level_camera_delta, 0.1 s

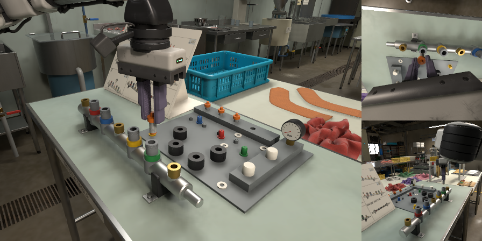R -50 190 404, -1 100 0, -85 -1 53, 20. Base. Camera 351, 0 45 89, 100 -1 0

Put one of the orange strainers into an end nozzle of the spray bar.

R498504500500500500494 B500500500
